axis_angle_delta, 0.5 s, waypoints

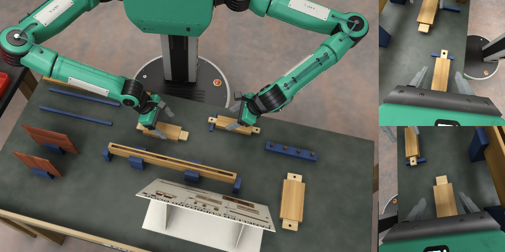R 489 30 57, 7 52 -85, 99 -15 -1, 85. L 437 266 59, -4 -56 -83, -99 13 -5, 71. Base. Camera 1111 188 1244, -47 -6 -88, -11 99 -1

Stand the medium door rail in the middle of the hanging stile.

right position: 0.7 0.9 -4.1; rotation: 0.99 0.16 0.01 0.4
left position: 0.0 0.0 0.0
